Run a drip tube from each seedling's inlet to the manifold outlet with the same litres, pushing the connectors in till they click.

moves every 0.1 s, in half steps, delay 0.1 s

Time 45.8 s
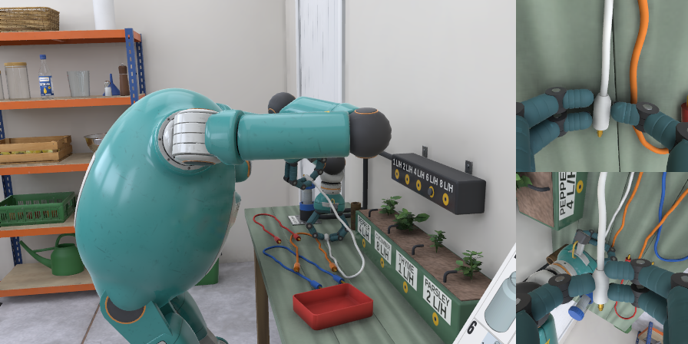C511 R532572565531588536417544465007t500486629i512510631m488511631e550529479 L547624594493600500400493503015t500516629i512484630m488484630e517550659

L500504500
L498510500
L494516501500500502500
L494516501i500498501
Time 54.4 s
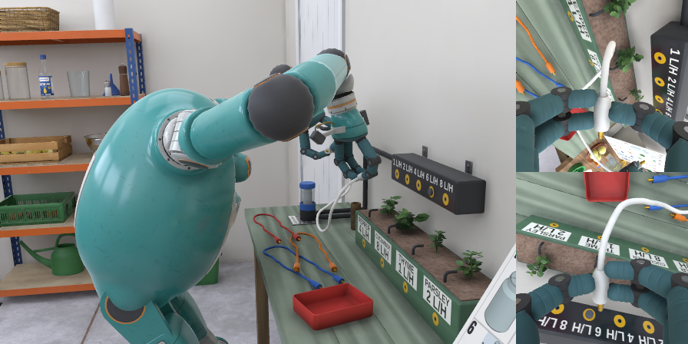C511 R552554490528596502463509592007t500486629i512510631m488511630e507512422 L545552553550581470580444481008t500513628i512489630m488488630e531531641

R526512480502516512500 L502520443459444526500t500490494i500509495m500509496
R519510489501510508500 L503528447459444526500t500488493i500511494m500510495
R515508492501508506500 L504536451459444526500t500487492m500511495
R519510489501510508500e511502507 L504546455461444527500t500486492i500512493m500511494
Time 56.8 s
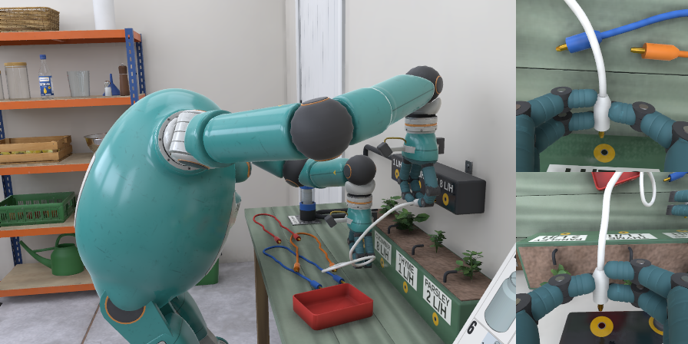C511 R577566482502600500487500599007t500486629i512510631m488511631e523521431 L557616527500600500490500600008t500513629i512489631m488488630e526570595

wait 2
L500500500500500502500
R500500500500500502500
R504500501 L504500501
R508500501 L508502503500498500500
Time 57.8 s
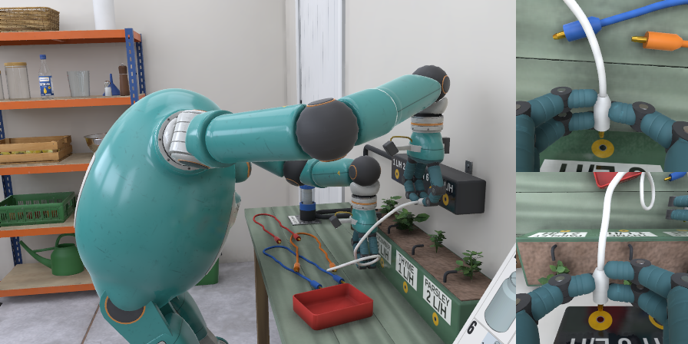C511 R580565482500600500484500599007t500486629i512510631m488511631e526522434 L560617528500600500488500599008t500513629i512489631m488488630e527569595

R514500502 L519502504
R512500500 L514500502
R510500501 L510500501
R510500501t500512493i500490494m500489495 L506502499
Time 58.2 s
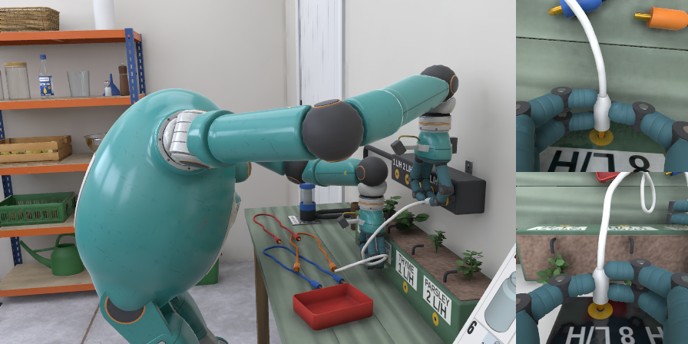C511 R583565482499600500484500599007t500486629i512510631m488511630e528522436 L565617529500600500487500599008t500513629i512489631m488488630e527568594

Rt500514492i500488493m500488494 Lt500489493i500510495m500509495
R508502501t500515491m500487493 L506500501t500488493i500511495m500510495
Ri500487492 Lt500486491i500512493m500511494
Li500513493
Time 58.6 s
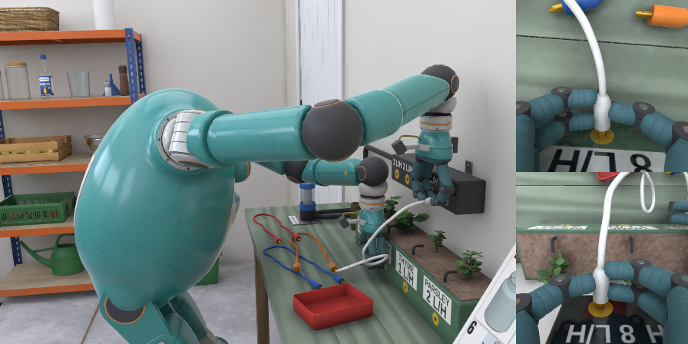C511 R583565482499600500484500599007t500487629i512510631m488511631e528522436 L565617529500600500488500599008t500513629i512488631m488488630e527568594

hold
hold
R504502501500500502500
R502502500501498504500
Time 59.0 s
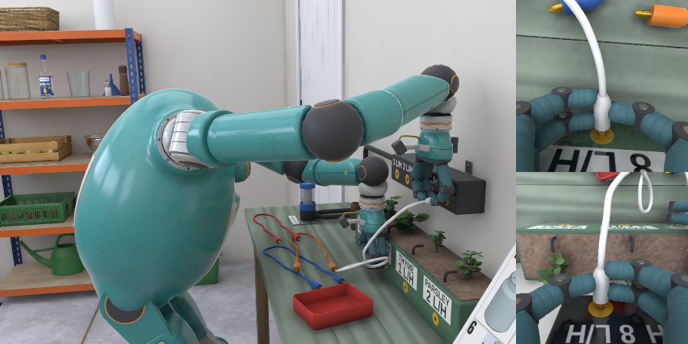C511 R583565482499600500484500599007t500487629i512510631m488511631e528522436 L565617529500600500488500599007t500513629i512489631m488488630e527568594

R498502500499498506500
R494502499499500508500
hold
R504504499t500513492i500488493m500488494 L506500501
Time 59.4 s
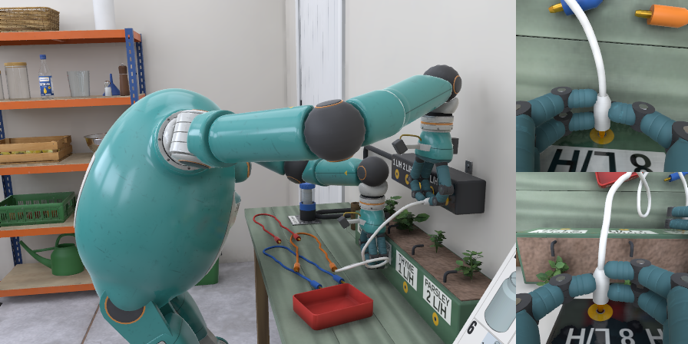C511 R582565482495600500484500599006t500487629i512510631m488511631e529522437 L565617529500600500488500599007t500513629i512489631m488488630e527568594

R510504501t500510494i500491495m500490495
R512502502t500511493i500490494
R512502502t500513492i500489493m500488494
R512502500t500514491i500487492m500487493
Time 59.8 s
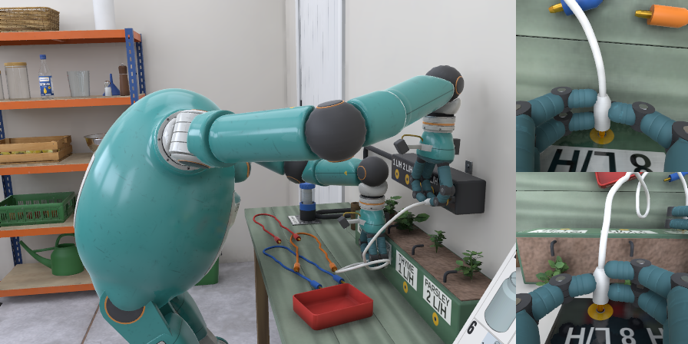C511 R583566482495600499484500599007t500487629i512510631m488511631e529523437 L565617529500600500488500599007t500513629i512489631m488488630e527568594

Rt500515491
hold
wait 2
R512502502t500520486i500482488m500481489 L508500501t500480486i500518489m500516490
R516504502t500522483i500480486m500480487 L510502503t500479484i500519488m500518489
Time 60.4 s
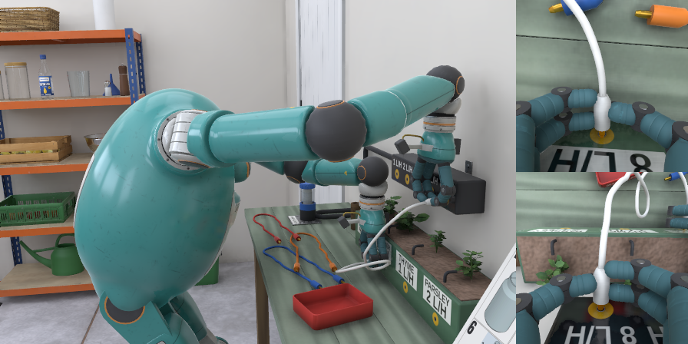C511 R583566482495600499483500599006t500487629i512510631m488511631e529523438 L565617529500600500488500599007t500513629i512489631m488488630e527568594

R521504503m500479487 L515502504t500478483i500520487m500518488
R525504503500500502500 L521502505t500478484m500519488
R533504504i500479485 L527502508
R537506505500500500500 L534502510
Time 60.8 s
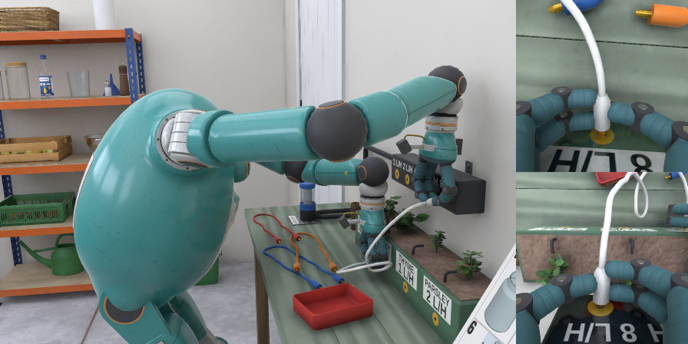C511 R584566482494600499483500599006t500488629i512510631m488511630e531523439 L565617529500600500488500599007t500512628i512489631m488489630e527567593

R539506505 L538504511
R539506505 L542504513
L544504514
L546504514
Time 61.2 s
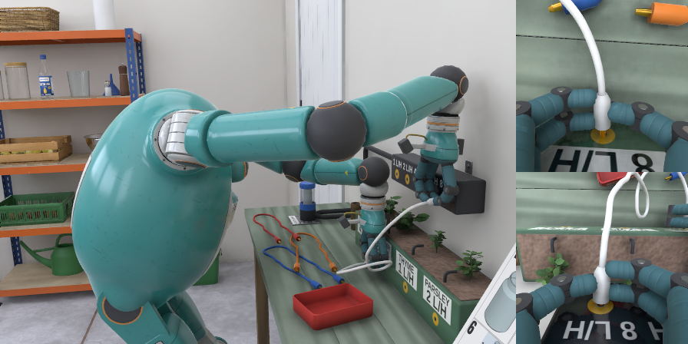C511 R584566482494600499483500599006t500488628i512511632m488511630e532524440 L565617529499600500489500599007t500512628i512488631m488489630e527567593

R531506502 Lt500482487i500518488m500516490
R524504501 Lt500488493i500513494m500512495
R518504502 L524506511
R516504502 L522506513t500487492i500513493m500513494
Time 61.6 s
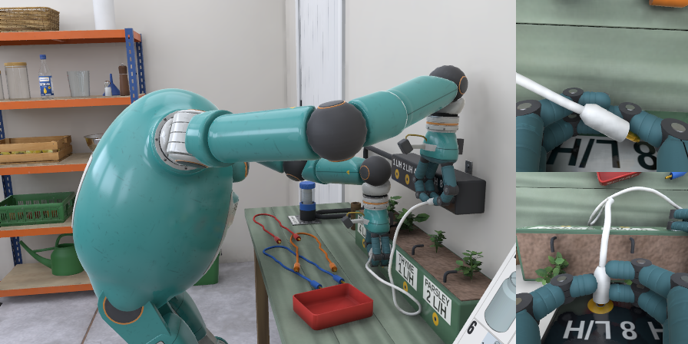C511 R584566482494600499483500599006t500488628i512511632m488511630e531523439 L568617529502600499491501600000t500501623i512499625m488497625e528566593

Lt500487491i500514492m500513494
Lt500486490m500514493
R508504501 L506504501500500500500i500514491
Li500514491m500515492
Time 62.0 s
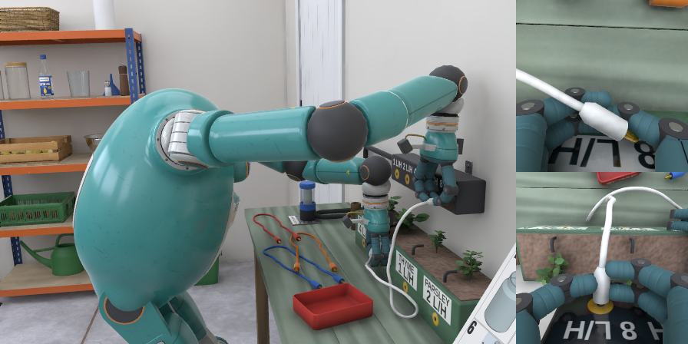C511 R584566482494600499483500599006t500488628i512511632m488511630e531523439 L568617529502600499491501600000t500500624i512500627m488498626e528566593

Lt500486490i500515491
R508504501500500500500 Li500515490m500514491
Lt500486489m500514491
Lt500486489i500515490
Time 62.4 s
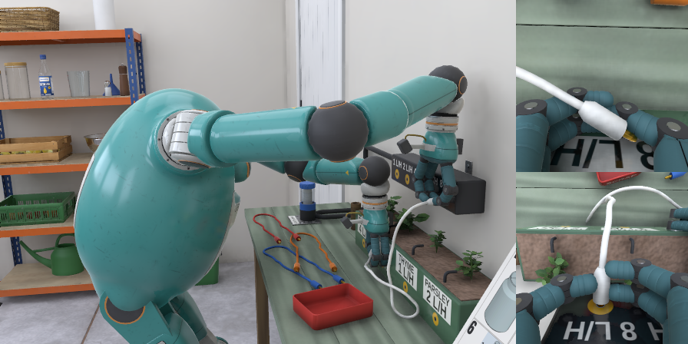C511 R584566482495600499483500599006t500488628i512510632m488511630e530523439 L568617529504600499492501600000t500498624i512501628m488500627e528566594

R508504501 Lt500486489m500515491
Lt500486489
Lt500485488i500515489m500515490
Li500515489
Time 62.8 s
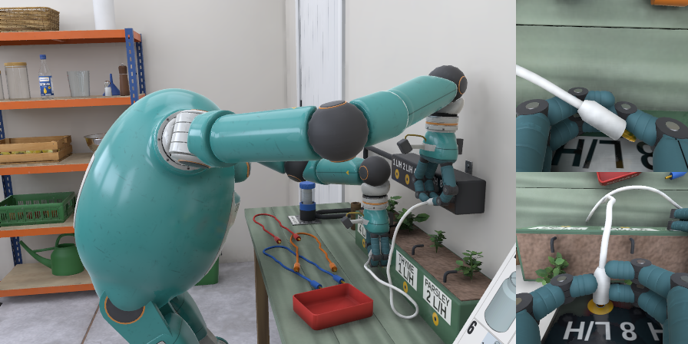C511 R584566482494600499483500599006t500488628i512510632m488511630e530523439 L568617529503600499492501600000t500498624i512502628m488501628e528566594

Li500515489
Lt500486489m500515490
hold
hold
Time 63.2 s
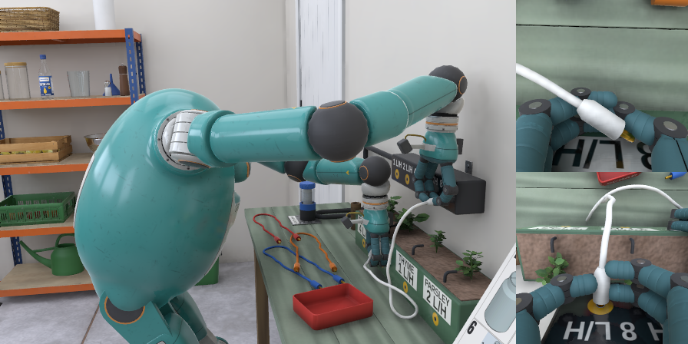C511 R584566482494600499483500599006t500488628i512510632m488511630e530523439 L568617529503600499492501600000t500496624i512505627m488502627e528566594

R510504501 Lt500486489
R512504500500500502500
R518504502500498502500
R525504503501498504500 Li500512490m500515489
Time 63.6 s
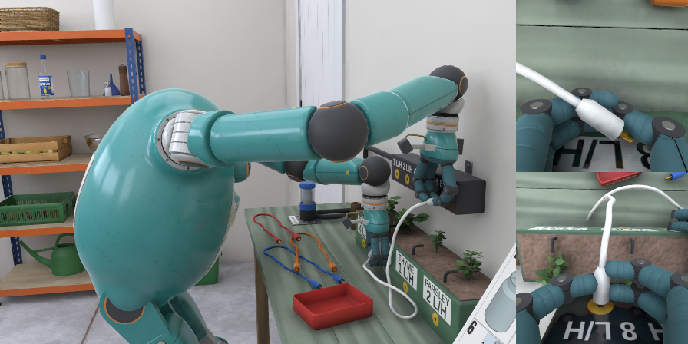C511 R584566482493600499483500598006t500488628i512511632m488511630e531523439 L568617529503600499492501600000t500495624i512505627m488502628e528566594

R529504502501498504500
R535504503500498502500
R537506503
R537506503e512494517
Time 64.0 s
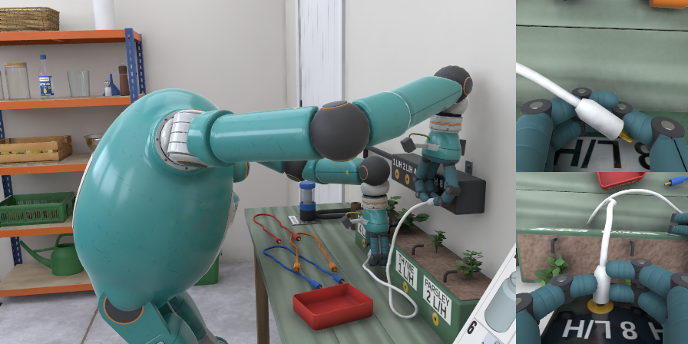C511 R584566482490600498480500598006t500488628i512511632m488511630e532524441 L568617529503600499491501600000t500494624i512505627m488503627e528566593

Re512492517 Lm500514490
hold
R531504502
R525504503e503492504
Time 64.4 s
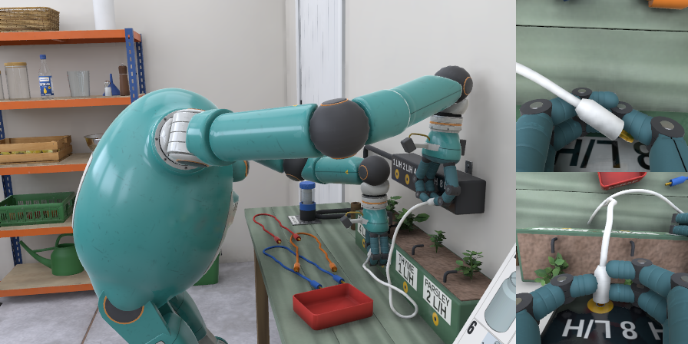C511 R584566482490600498480500598006t500488628i512511632m488511630e532523441 L568617529503600499491501600000t500494624i512505627m488504627e528566593

R518506502500500500500e500490502
R514506500
hold
R518506502
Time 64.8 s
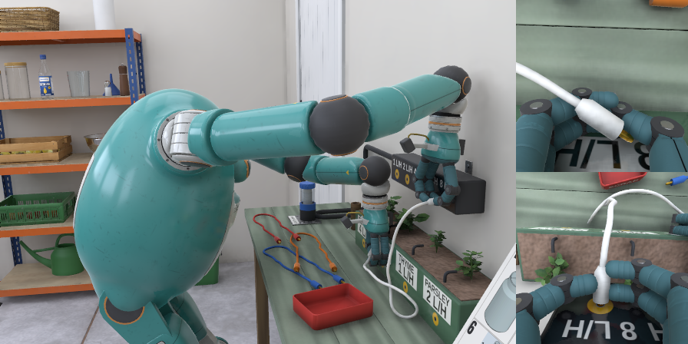C511 R584566482491600498480500598006t500488628i512511632m488511630e531521440 L568617529503600499491501600000t500494623i512505627m488505627e528567594

hold
hold
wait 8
R506504501
R498502500t500516488i500484489m500485491
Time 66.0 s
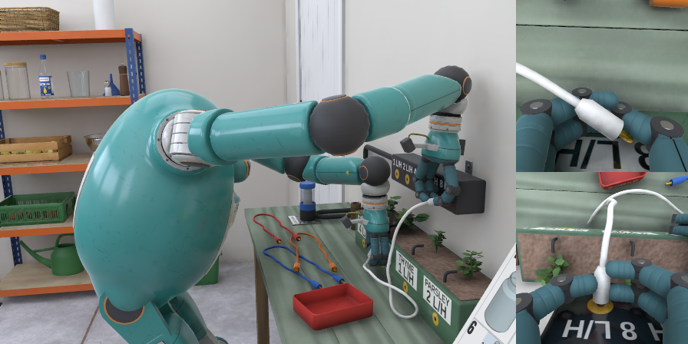C511 R584566482491600498480500598006t500488628i512511632m488511630e532521440 L568617529503600499491501600000t500494623i512505627m488505627e528567594

R496502501t500503497i500497495m500497497
Rt500493501i500508499m500507500
Rt500491501i500510499m500509500 L506502503500498502500
Rt500491502i500510501m500510501
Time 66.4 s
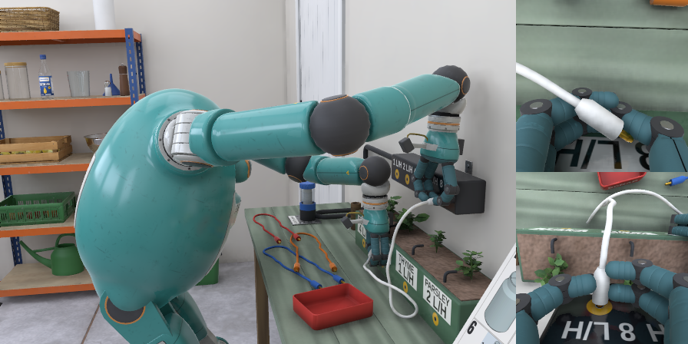C511 R584566482491600498480500598009t500486628i512512630m488512630e531521439 L568617529503600499492501600000t500494623i512505627m488505627e528567594

Ri500505501m500505501
Rt500499500i500501500
hold
Rm500499500
R504502499
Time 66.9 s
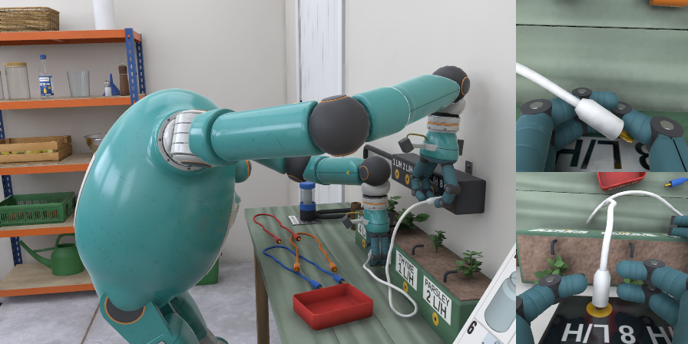C511 R583566482491600498480500598025t500479629i512520631m488521631e531521439 L568617529503600499492501600000t500494623i512505627m488505627e528567594

hold
hold
L506502501
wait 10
R502500500501506490500
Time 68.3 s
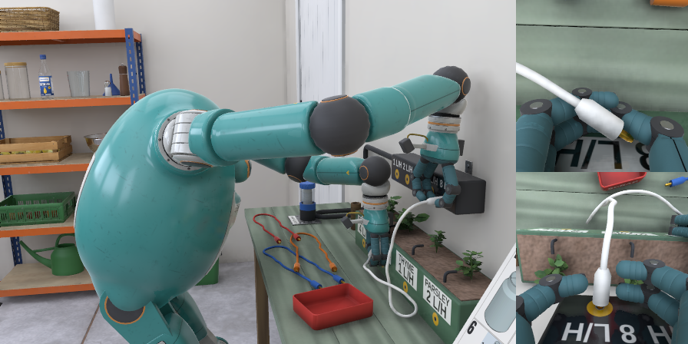C511 R584566482491600498480500598024t500479629i512520631m488520631e531521439 L568617529503600499492501600000t500494623i512505627m488505627e528567594

R500500500501514480500t500504500i500496500m500496500
R498498500505516475500i500495500m500495500
R500500500505516477500t500504500i500495500m500495500
R500500500504510485500t500503500i500495500m500495500
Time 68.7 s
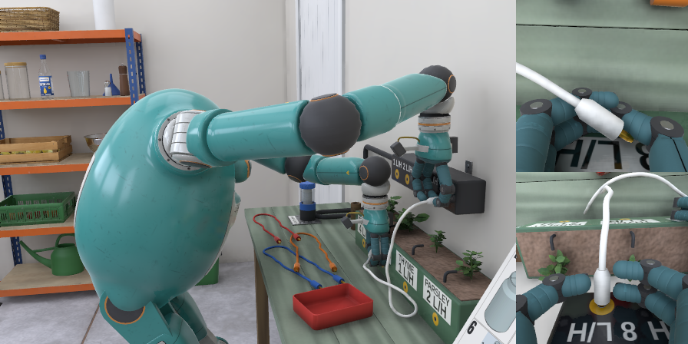C511 R584565482505600500490500599018t500482629i512517631m488516631e527520435 L568617529503600499492501600000t500494623i512505627m488505627e528567594

Rt500503500i500495500m500495500
Rt500503500i500495500m500495500
Rt500503500i500495500m500500499
Rt500499500i500495500
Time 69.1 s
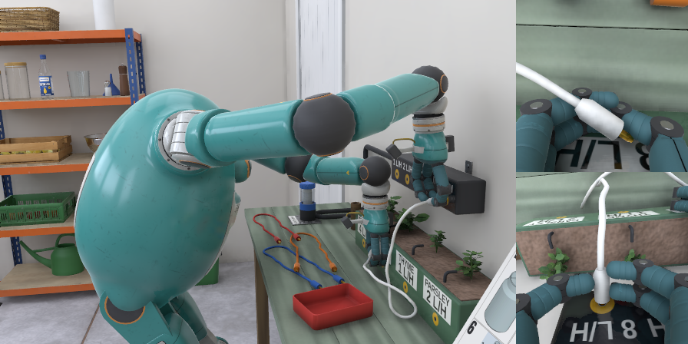C511 R584565482510600501492500600010t500485630i512511631m488513632e524520433 L568617529503600499492501600000t500494623i512505627m488505627e528567594

Rt500503498i500497498m500495498
Rt500512492i500490494m500487494
Rt500517489i500487491m500484492
Rm500486492
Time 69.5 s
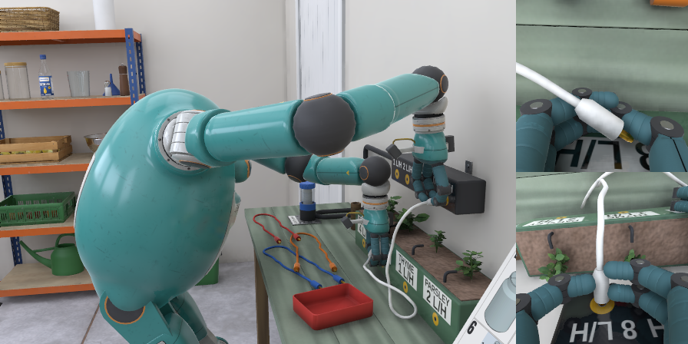C511 R584565482510600501492499600007t500487628i512510631m488511630e524520433 L568617529503600499492501600000t500494623i512505627m488505627e528567594

Rt500518488i500484490m500483491
Rt500520485i500482488m500482489
Rt500522483i500480486m500480487
Rm500479487
hold
Rt500522483i500479486
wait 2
R506502499
R510502499
R518502500499498504500
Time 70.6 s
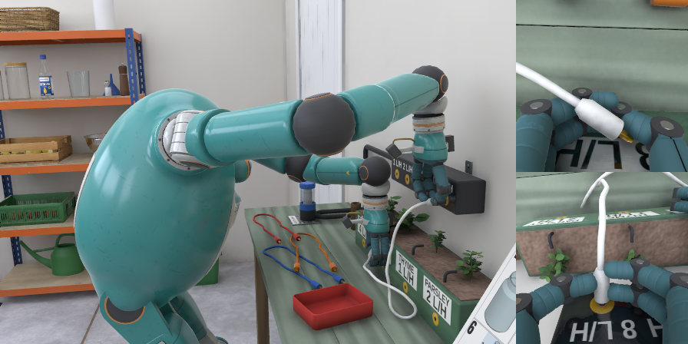C511 R584565482509600501492500600006t500488629i512510631m488511631e524520433 L568617529503600499492501600000t500494623i512505627m488505627e528567594

R524502501499496506500
R533500502499496504500
R539500503501498504500
R541500503500498502500
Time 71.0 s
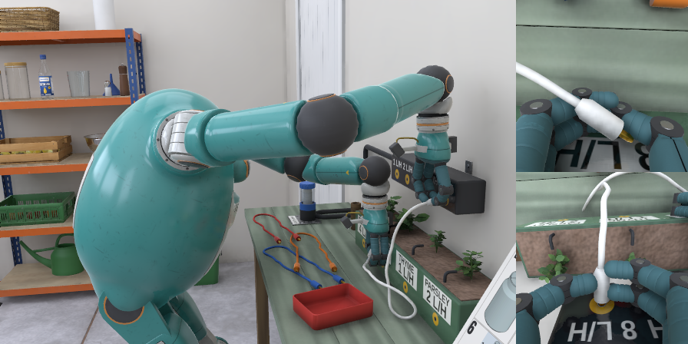C511 R584565482505600500490500599006t500488629i512510632m488511630e527520435 L568617529503600499491501600000t500494623i512505627m488505627e528567594

R543500502
hold
R539502503
R531502502
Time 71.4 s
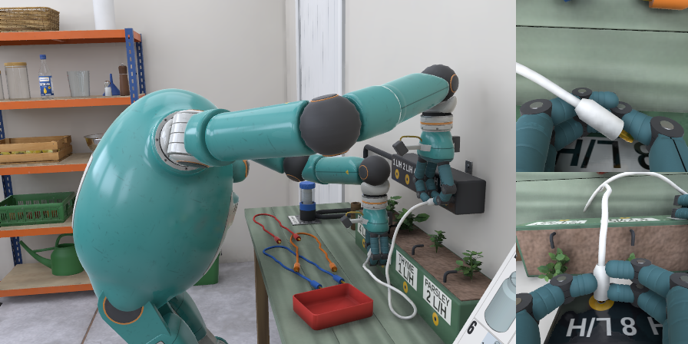C511 R585565482502600500488501599006t500488629i512511632m488511630e528521437 L567617529503600499491501600000t500494623i512505627m488505627e528566593

R525502503
R518504502
R514504502
hold
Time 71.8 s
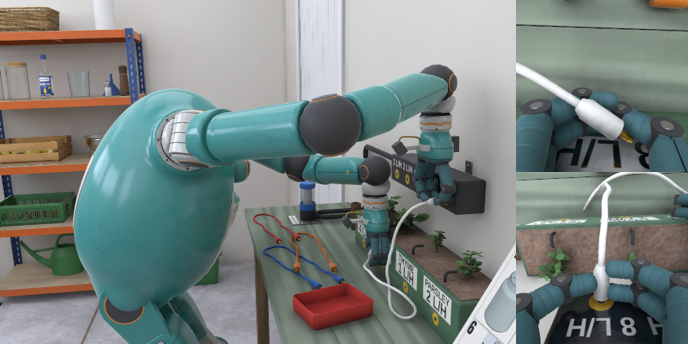C511 R585565482504600500488501599006t500488629i512511632m488511630e528520436 L568617529503600499491501600000t500494623i512505627m488505627e528566594

R518504502
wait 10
R516504502t500523482i500478484m500478487
R508502501500500500500t500520485i500481486m500482489
R500502500t500509494i500493493m500493495
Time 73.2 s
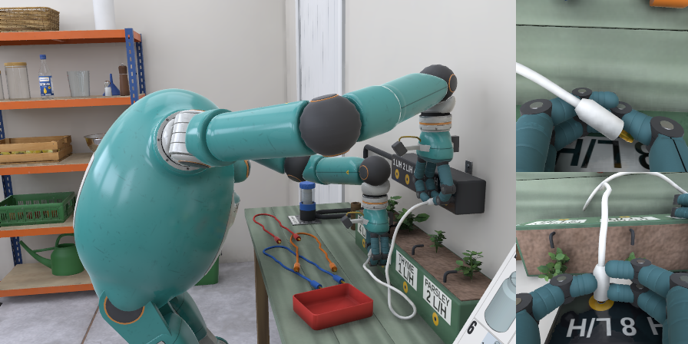C511 R585565482504600500488501599006t500488629i512511632m488511630e527520436 L568617529503600499491501600000t500494623i512505627m488505627e528567594

R500504500500500502500t500495500i500505497m500506499
Rt500491502i500509499m500509500
R502502502t500490502i500510500m500510501
Rt500493501m500507501
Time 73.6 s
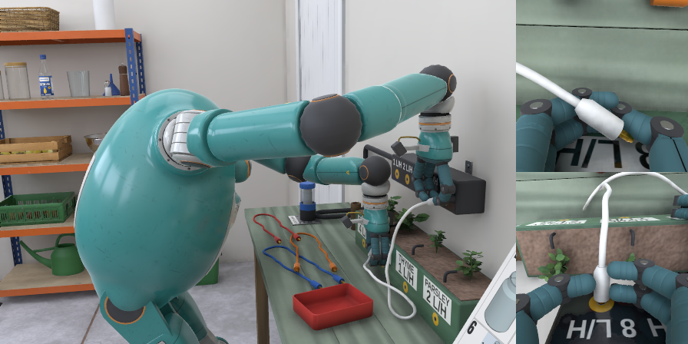C511 R584565482504600500488501599013t500484629i512514630m488515630e527520435 L568617529503600499492501600000t500494623i512505627m488505627e528567594

Rt500498499i500503500m500502500
hold
Ri500499500
Rt500501500
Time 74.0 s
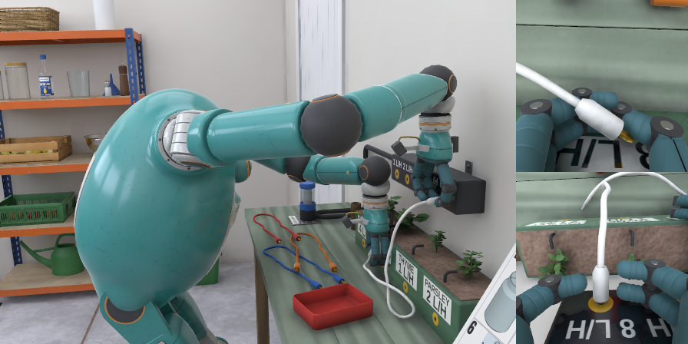C511 R584565482503600500488501599026t500478629i512521631m488521631e527520435 L568617529503600499492502600000t500494623i512505627m488505627e528567594

hold
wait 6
R500502498501502494500
R498502498502504488500t500504500i500495500m500496500
R498502498502506486500m500495500
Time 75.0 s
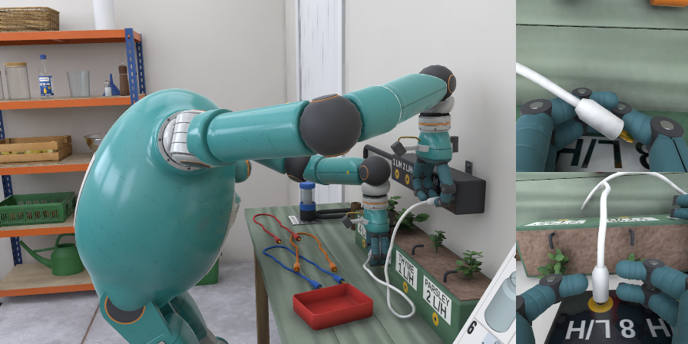C511 R584565482505600500489500599024t500479629i512520631m488520630e526520435 L568617529503600499492502600000t500494623i512505627m488505627e528567594

R500504498502506488500t500504500i500495500m500495500
R500502500503502492500t500503500i500495500m500495500
Rt500503500i500495500m500495500
R502502500500500500500t500503500i500495500m500495500
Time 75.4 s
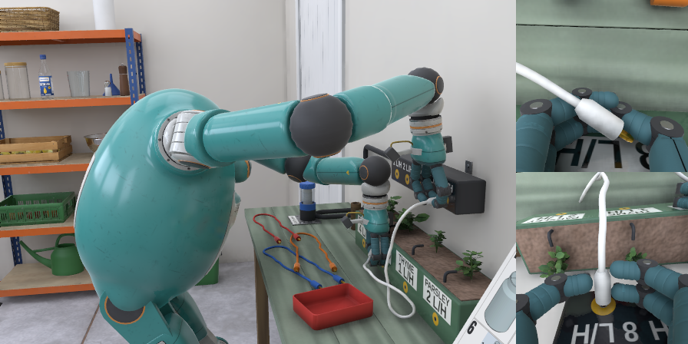C511 R584566482514599501492500600014t500483630i512514631m488515630e522520431 L568617529503600499492502600000t500494623i512505627m488505627e528567594

Rt500501500i500495500m500499500
Rt500500499i500499499
Rt500508495i500493496m500492496
Rt500517488i500486490m500485491
